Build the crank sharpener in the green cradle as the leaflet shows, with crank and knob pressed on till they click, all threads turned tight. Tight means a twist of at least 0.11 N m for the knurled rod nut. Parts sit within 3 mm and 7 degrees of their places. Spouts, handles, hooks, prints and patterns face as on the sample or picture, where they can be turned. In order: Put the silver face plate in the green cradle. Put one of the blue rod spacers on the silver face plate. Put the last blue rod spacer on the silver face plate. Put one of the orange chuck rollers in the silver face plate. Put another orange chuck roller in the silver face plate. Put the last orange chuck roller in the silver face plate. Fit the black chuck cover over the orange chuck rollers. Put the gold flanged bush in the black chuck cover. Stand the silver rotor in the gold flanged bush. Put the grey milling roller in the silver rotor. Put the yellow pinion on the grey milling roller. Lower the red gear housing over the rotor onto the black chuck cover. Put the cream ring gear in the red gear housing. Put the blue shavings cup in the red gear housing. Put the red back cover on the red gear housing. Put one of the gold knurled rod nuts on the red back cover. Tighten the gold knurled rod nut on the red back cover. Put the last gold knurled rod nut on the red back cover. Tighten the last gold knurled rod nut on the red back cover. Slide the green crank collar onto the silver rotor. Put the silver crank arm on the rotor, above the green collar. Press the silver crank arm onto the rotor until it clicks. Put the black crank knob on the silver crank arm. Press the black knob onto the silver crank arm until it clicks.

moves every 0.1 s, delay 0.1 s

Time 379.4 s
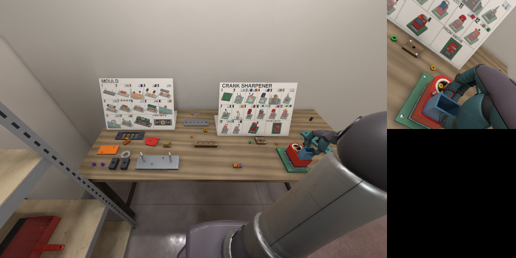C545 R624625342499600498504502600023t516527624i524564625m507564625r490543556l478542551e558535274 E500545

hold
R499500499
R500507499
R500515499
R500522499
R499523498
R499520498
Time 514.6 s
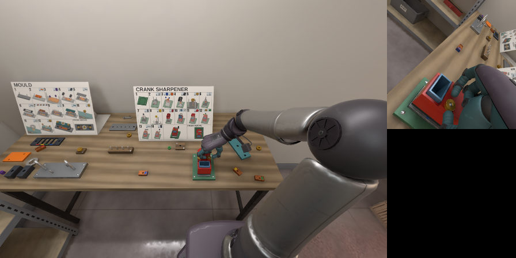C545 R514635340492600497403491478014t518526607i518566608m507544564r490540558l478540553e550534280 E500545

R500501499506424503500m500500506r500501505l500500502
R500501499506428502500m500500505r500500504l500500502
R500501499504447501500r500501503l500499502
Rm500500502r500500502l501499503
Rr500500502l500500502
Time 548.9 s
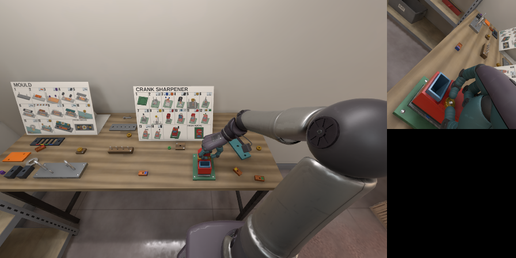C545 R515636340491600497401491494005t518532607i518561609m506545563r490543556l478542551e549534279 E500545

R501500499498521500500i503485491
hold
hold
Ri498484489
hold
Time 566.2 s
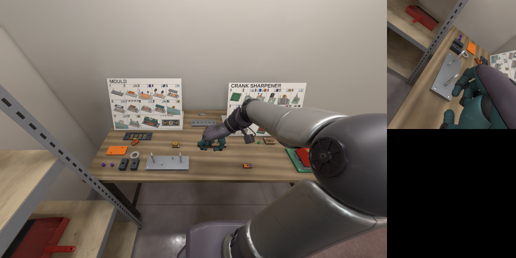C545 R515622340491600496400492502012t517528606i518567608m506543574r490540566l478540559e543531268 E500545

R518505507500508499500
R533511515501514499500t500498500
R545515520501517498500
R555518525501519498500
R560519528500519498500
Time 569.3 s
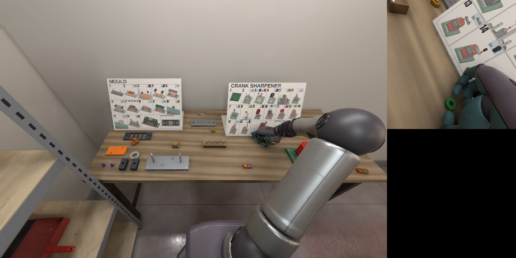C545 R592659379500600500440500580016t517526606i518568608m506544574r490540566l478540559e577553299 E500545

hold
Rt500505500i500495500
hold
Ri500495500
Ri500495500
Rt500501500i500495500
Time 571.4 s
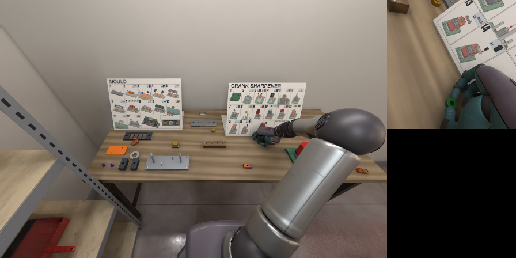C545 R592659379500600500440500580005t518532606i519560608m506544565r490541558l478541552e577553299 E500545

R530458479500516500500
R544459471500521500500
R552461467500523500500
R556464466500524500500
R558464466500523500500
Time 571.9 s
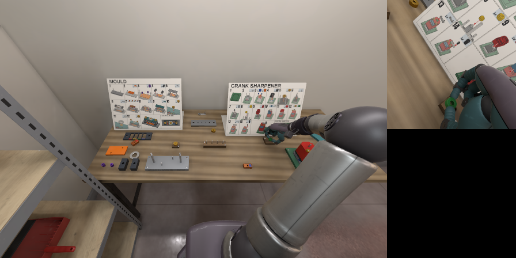C545 R603644372500600501457499590005t518532606i519560608m506544564r490543557l478541552e572545290 E500545

R559463467500522500500
R559463468500521500500
R557468471500521500500
R552476474500520500500
R538492482500516500500
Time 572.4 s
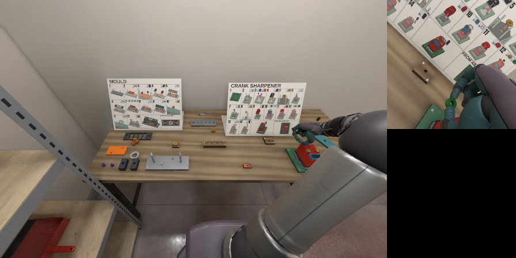C545 R626630360500600501486499599005t518532606i519560608m506544564r490543557l478541552e571542283 E500545

R523506489500512500500
R510511494i501495497
hold
hold
hold
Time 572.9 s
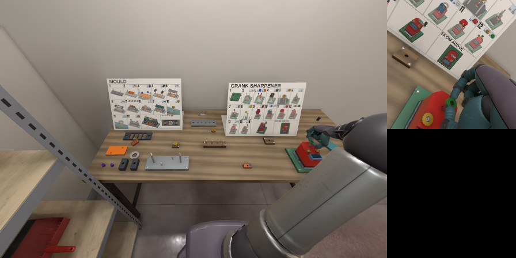C545 R636630355499600501502499600005t518532606i519560608m506544564r490543557l478541552e572543282 E500545

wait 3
R499499500
hold
R499499500
hold
hold
R500500499
R502501499499500500500
R503503499
hold
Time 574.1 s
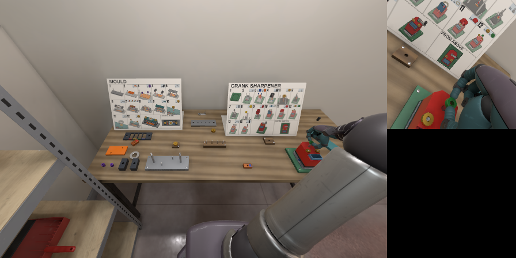C545 R636631355500600501502499600005t518532606i519560608m506544564r490543557l478541552e572543283 E500545

R501504499
R500504499
R499505499
R499505499
R499505499
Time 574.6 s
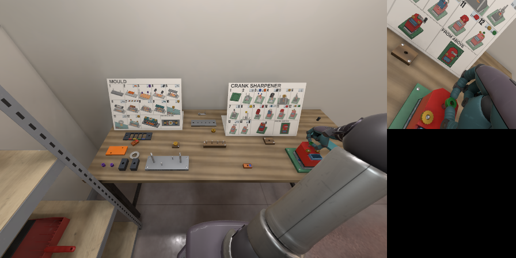C545 R637632355500600500502500600005t518532606i519560608m506544564r490543557l478541552e573543283 E500545

R500504499
R500505499
R500505499
R499505499
R499505499
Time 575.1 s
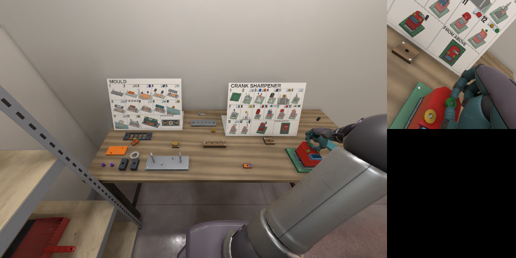C545 R637635355500600500502500600005t518532606i519560608m506544564r490543557l478541552e574544284 E500545

hold
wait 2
R499500500
hold
hold
Rt500501500i500497499
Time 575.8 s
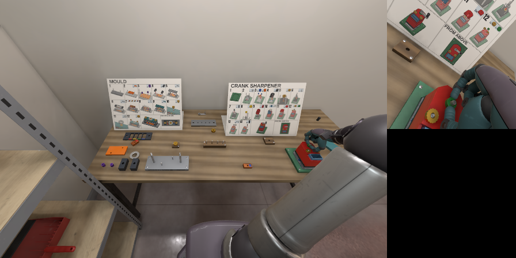C545 R637636355500600500502500600005t518532606i519560608m506544564r490543557l478541552e575544284 E500545

Rt501500500i500499500
Rt500498500i500502500
Rt500496500i500504500
Rt499495501i500505500
Rt500497500i500504500m500500501
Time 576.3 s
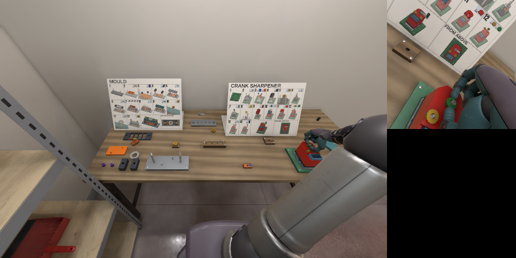C545 R637636355500600500502500600008t518530606i519562608m506544564r490543557l478541552e575544284 E500545

Rt499499500i499502500m500499505r500498503l500499502
Rm500499507r501498504l501498505
Rm500500506r500499503
Rm500500504r500498503l500500503
Rm500500503r500498503l500500503
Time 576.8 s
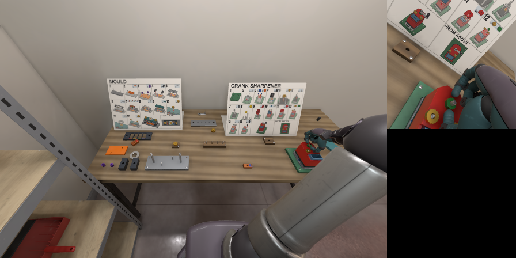C545 R637636355500600500502500600013t517527607i518566608m506543571r490541561l479539556e575544284 E500545

Rr500499503l500500502
R500494499
R500486499r500501501l501500501
R500478499r500501501
R499475499r500501501
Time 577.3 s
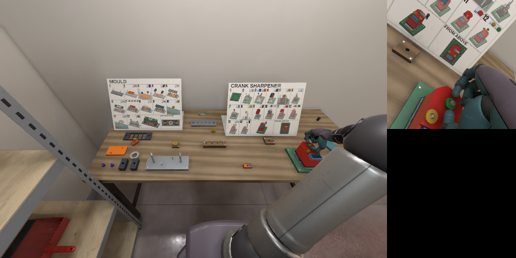C545 R637635355500600500502500600013t517527607i518566608m506543574r490539564l478539559e574544284 E500545

R499479499r500501501
hold
Rr500500501
hold
hold
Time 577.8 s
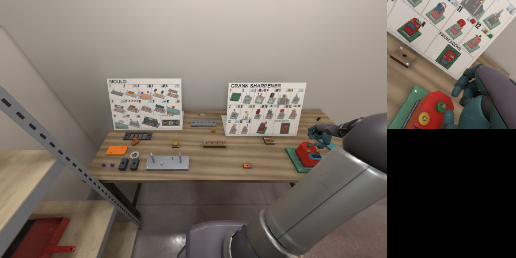C545 R637628355500600500502500600013t517527607i518566608m506543574r490540566l479539559e572543283 E500545

hold
Rt501497504i499504506
Rt501487513i497516514
Rt501475517i497530516
Rt499467512i499533508
Rt500474504i501521501
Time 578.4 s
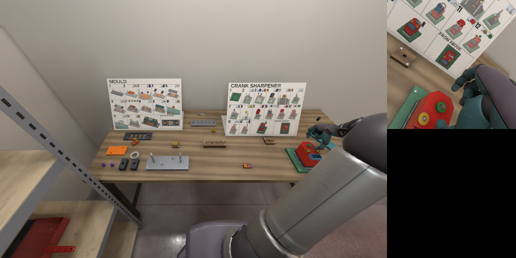C545 R637628355500600500502500600044t518509623i514591625m506543574r490540566l479539559e572543283 E500545

Rt497487499i501508498
Rt497495498
Rt498498499
Ri500501500
Rt500499500
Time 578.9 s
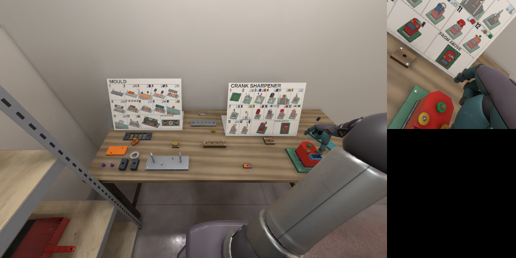C545 R637628355500600500502500600071t515489623i515605624m506543574r490540566l479539559e572543283 E500545

hold
hold
R488493498t500511502i500494502
R475486498500499500500t500512502i500489502
R458477500500498500500t500513500i500488501
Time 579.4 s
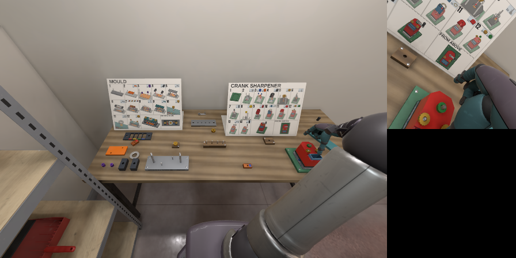C545 R635628355499600500502500600064t515494624i515602625m506543574r490540566l479539559e572542282 E500545

R445472503500497500500t500510500i500489500
R437470509500497500500t500510499i500490499
R433470513500497500500t500512500i500489500
R432471517t500512500i500488500
R432473521500497501500t500511500i500488500
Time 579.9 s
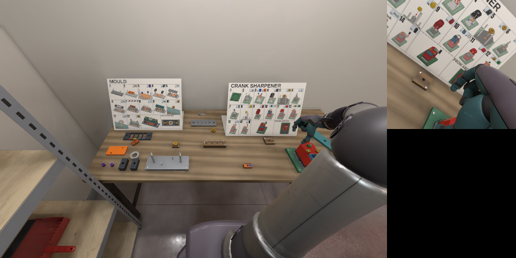C545 R614617358500600500499500600037t515512624i515583625m506543574r490540566l479539559e558535277 E500545

R433474525t500509500i500488500
R434476529500497500500t500508500i500495500
R434478532t500502500i500495500
R435479534500498500500t500503500
R436481537500498500500i500496499
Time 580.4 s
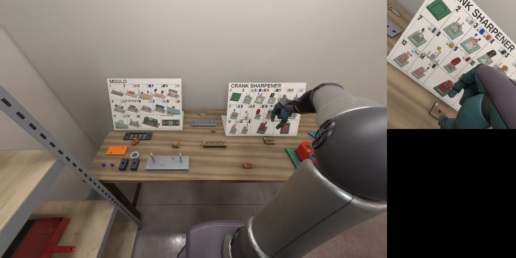C545 R588608369500600500495500600019t515523624i515570625m506543574r490540566l479539559e547532272 E500545

R437483539500497501500t501507499i501493499m500500497r500500497l500500498
R438485542t500502500i500498500m500500501r499500500l500500501
R439488544501497500500t500505499i500495499m500500499r500500499l500500499
R440490546501498500500t499498500i499503500m500500502r500500502l500500501
R441493547501497500500r500500501
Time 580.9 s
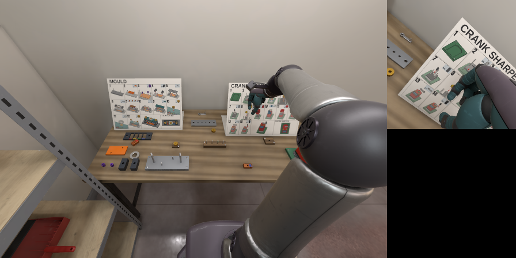C545 R564602385499600499492501600011t515528624i516564624m506543573r490540565l479539559e544532275 E500545

R442496548
R443499549501497500500i500502501
R445503550
R446507552501497500500
R448512552
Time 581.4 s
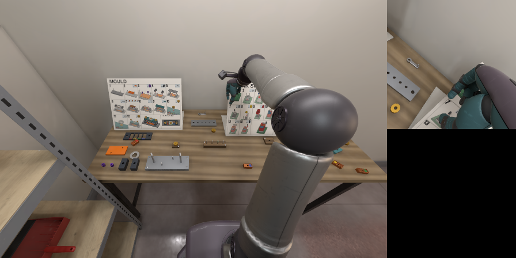C545 R542601405500600500489500599016t515525624i515569626m506543574r490540566l478539559e542536289 E500545

R449518553500497500500
R452524551
R455531550501497500500
R460539547
R464547544501498500500
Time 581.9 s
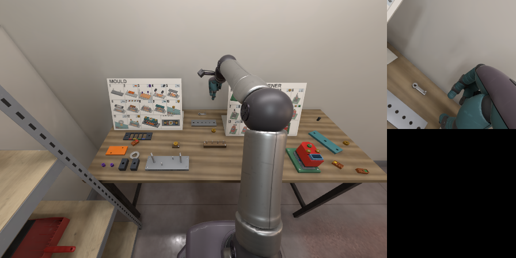C545 R523610426500600499485501599016t515525624i515569626m506543574r490540566l478539559e537547309 E500545

R470555538501498501500
R475561531
R483564522501498500500
R488563515
R494554508
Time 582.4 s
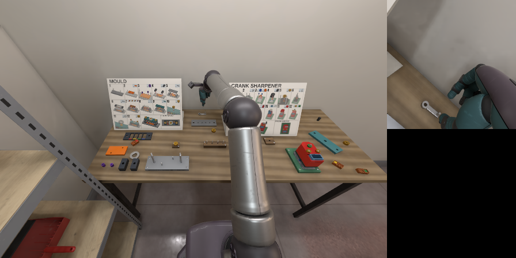C545 R512632440500600500483500598016t515525624i515569626m506543574r490540566l478539559e531563325 E500545

R498542504
R500526501
hold
hold
hold
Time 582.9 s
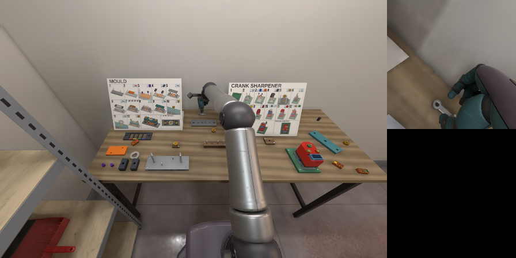C545 R511646441500600500482500598016t515525624i515569626m506543574r490540566l478539559e530570330 E500545

hold
hold
hold
hold
R502499498
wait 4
R498504503
R495510506500499500500
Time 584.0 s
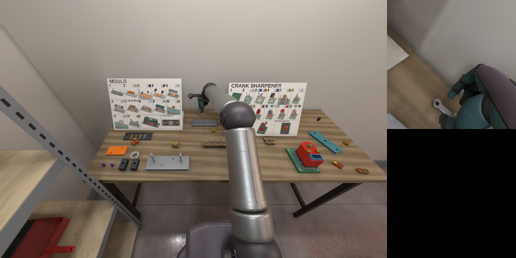C545 R512646441500600500482500598016t515525624i515569626m506543574r490540566l478539559e531569330 E500545

R494517506
R496521504
R498519502
R499516500
R500510499
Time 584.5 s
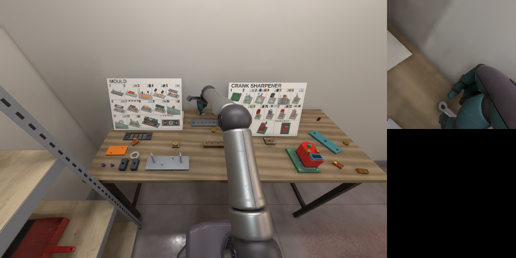C545 R510652443500600500481500598016t515525624i515569626m506543574r490540566l478539559e530574333 E500545

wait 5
R501500499
Ri499500499
hold
Ri499499500
R501500499i500501500
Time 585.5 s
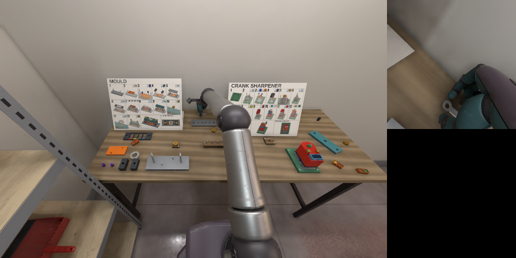C545 R510655443500600500481500598015t515525624i515568625m507543574r490540566l478539559e530575333 E500545

Rt501505499i501496499m500500499r500500499l500500499
Rt500500501i500500501m499500500r500501500l501500500
hold
Rt500498501r500500501
Rt500498500i500503500
hold
Rt500498500
Ri499503500
hold
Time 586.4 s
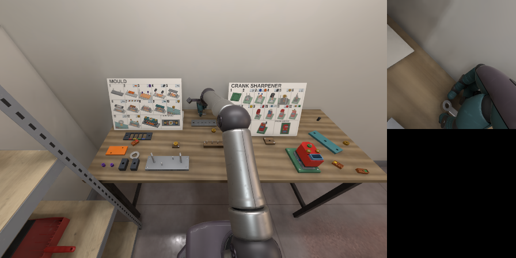C545 R510654443500600500481500598015t515526624i515568625m506543574r490540566l479539560e530575333 E500545

hold
Rt500498500
hold
hold
hold
Ri499501501
hold
hold
Rt500501500m501500500
hold
hold
hold
Ri500501500
hold
hold
hold
hold
Ri500501500
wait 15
Ri499500499
hold
hold
Ri500500501
hold
hold
hold
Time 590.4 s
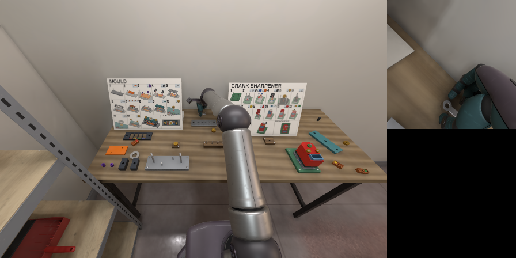C545 R510654443500600500481500598016t515525624i515568625m507543574r490540566l479539560e530575333 E500545

hold
hold
hold
Ri501501500
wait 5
Ri499500500
hold
R500498499
R500487499
R501472498
R503452494
R506440487
R512434476500501501500
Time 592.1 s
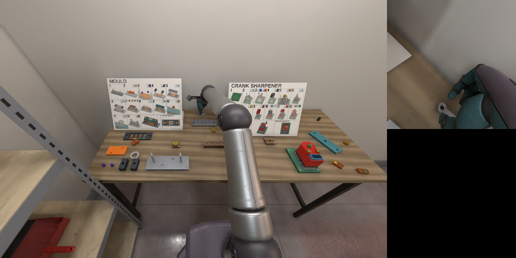C545 R510648443500600500481500598016t515525624i515568625m507543574r490540566l479539560e530572332 E500545

R518436466500502501500
R525444456
R531453448499503500500
R535463443499503500500
R540471439499503500500
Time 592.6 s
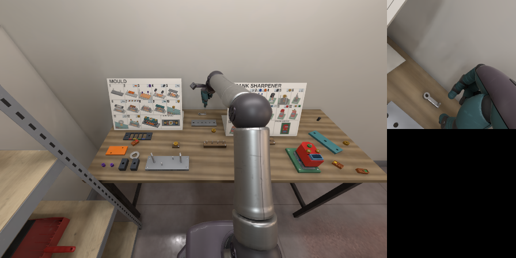C545 R517625430499600501483499599016t515525624i515568625m507543574r490540566l479539560e534554317 E500545

R543479438499503500500
R546485438499503500500
R548490439500503500500
R549493439
R552496441500502500500
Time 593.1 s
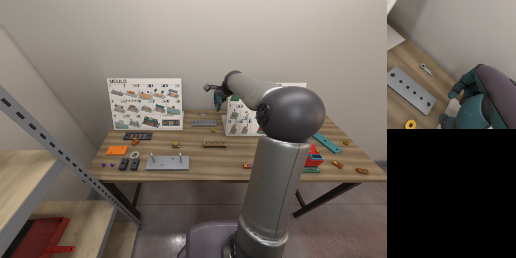C545 R533617407499600500488500599016t515525624i515568625m507543574r490540566l479539560e540539295 E500545

R554498442499502500500
R556500445499502500500
R557501447
R559502449
R561503451500501500500
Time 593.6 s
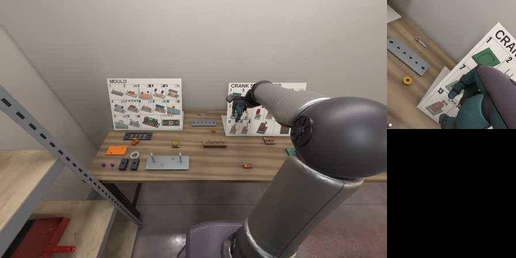C545 R553616385499600500490500600016t515525624i515568625m507543574r490540566l479539560e544533277 E500545

R563504454
R565504456
R567503460
R569504463499499500500
R570504467499498500500
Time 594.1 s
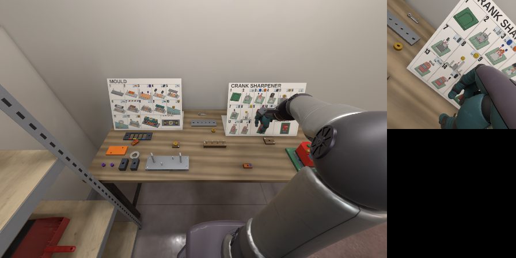C545 R578618367499600500491500600016t515525624i515568625m507543574r490540566l479539560e545531269 E500545

R572504471500497500500
R574503476500497500500
R575502480500497500500
R576503486500497500500e541515523
R576503491500496500500
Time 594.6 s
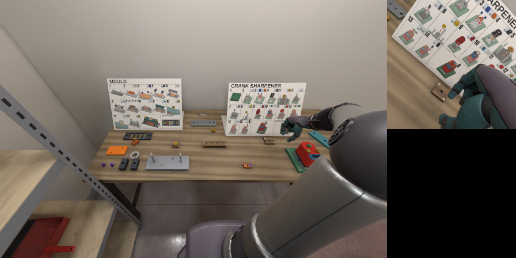C545 R605619356499600500488500599016t515525624i515568625m507543574r490540566l479539560e554534273 E500545

R574506498500496499500
R568510502500496499500
R551516504500497499500
R532519503
R515515502
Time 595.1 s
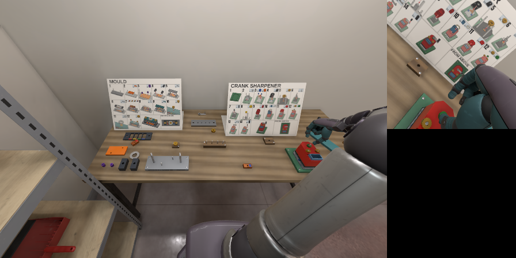C545 R633622355499600500483500599016t515525624i515568625m507543574r490540566l479539560e572542282 E500545

hold
hold
R500500499
hold
hold
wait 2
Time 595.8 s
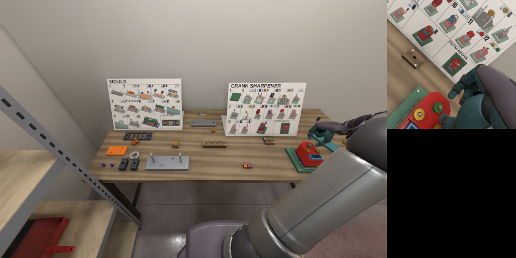C545 R637626355499600500482500598016t515525624i515568625m507543574r490540566l479539560e576545284 E500545

R498499499
hold
hold
R498499500
hold
hold
R499499499
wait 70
R489494498500501500500
R476489497
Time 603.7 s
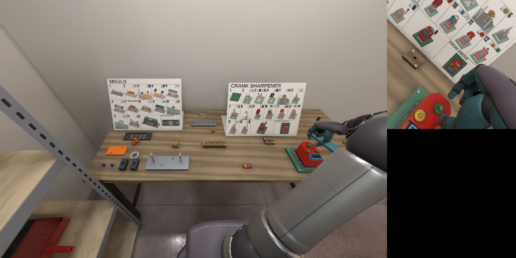C545 R637626355499600500482500598016t515525624i515568625m507543574r490540566l479539560e576545283 E500545

R458484498500503500500
R444483500500503500500
R434484505500503500500
R430484510500503500500
R429484515500503500500
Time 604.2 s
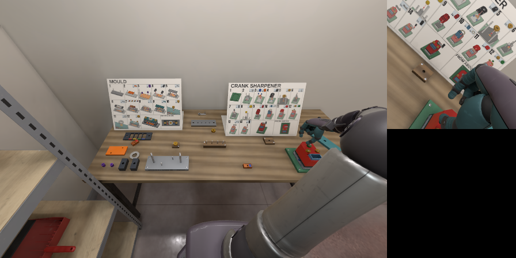C545 R622621356499600500485500599016t515525624i515568625m507543574r490540566l479539560e564538279 E500545

R430484519500503500500
R431485523500503500500
R432485527
R433485530500502500500
R435485533500502500500
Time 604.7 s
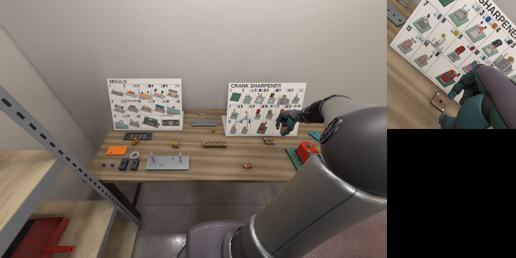C545 R595615364500600499489500599016t515525624i515568625m507543574r490540566l479539560e550533273 E500545

R436486535
R438486538501502500500
R439487540
R440488542
R441490544500501500500
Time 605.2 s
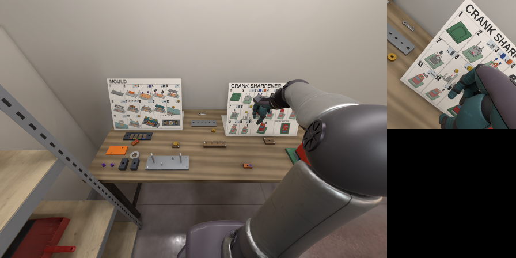C545 R570610378500600500492500600016t515525624i515568625m507543574r490540566l479539560e544532273 E500545

R442491546
R444493547500502500500
R445495548
R446498550
R447501551
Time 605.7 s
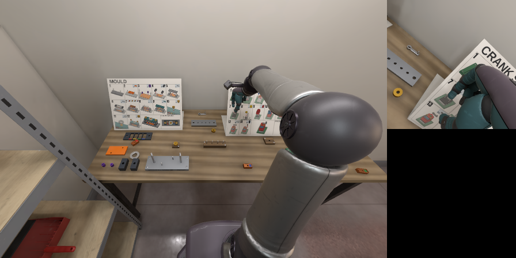C545 R548607397500600499493501600016t515525624i515568625m507543574r490540566l479539560e542535285 E500545

R449505552
R450510553501501500500
R453516553
R455523552
R459532550
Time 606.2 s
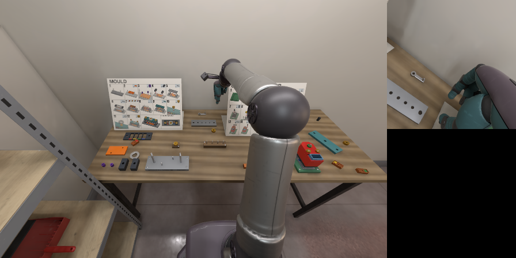C545 R528609418500600499494501600016t515525624i515568625m507543574r490540566l479539560e536543303 E500545

R464541546501501500500
R471550540
R477557533
R484561524
R490561516
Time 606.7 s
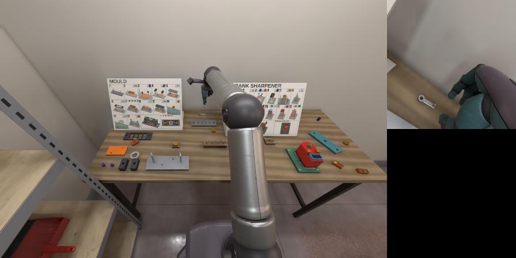C545 R515625435500600499495501600016t515525624i515568625m507543574r490540566l479539560e529559321 E500545

R495552509
R498541504
R500525501
hold
hold
